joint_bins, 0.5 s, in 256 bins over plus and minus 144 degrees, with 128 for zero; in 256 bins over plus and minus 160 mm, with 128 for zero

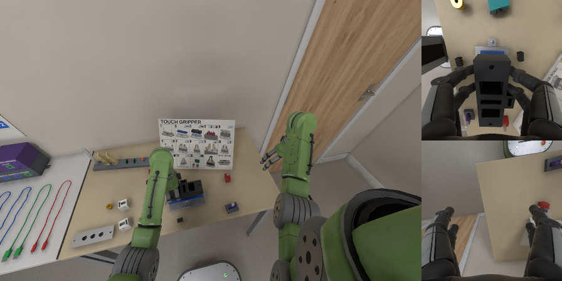R joints 30 -10 80 42 123 144 9, 461 -420 201, 0 0 -100, 10 99 0, 126, tips 18 -74 147, 18 74 147, -18 74 147, -18 -74 147. L joints -16 -7 43 76 60 -146 -104, 469 81 114, -1 -2 -100, 100 1 -1, 50, tips 18 33 146, 18 -33 146, -18 -33 146, -18 33 146. Torso joints 832. Base. Camera 111 -18 828, 66 -14 -74, -21 -98 0

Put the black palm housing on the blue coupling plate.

128 128 128 128 128 128 128 255 128 128 128 128 128 128 128 128 128 128 128 128 128 129 123 129 124 134 124 70 128 128 128 128 129 127 128 129 128 128 128 128 128 128 128 128
